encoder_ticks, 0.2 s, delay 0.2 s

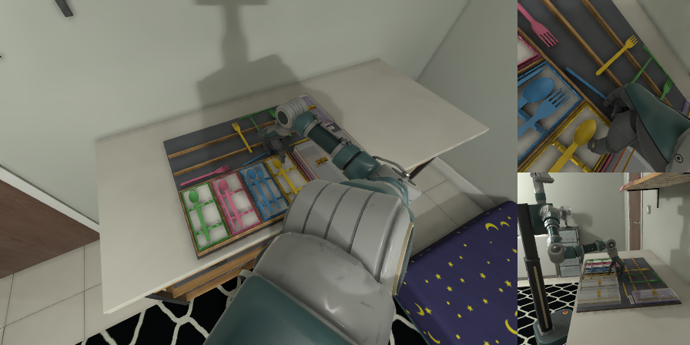R joints -24 48 32 98 52 -78 4, 328 -519 36, -31 11 -94, 90 -29 -33, 47, tips 15 3 124, 15 87 126, 6 44 74, -10 40 66, -21 39 60. Torso joints 741. Base. Head -56 55. Camera 91 -65 657, 32 -47 -82, -83 -56 0
1772,2591,2413,3161,2636,1166,2089,47,15,3,124,15,87,126,6,44,74,-10,40,66,-21,39,60,741,0,0,2048,1414,2674

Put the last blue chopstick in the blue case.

1795,2603,2394,3140,2637,1168,2089,50,16,3,124,15,93,125,6,44,73,-10,40,66,-21,39,60,741,0,0,2048,1416,2674
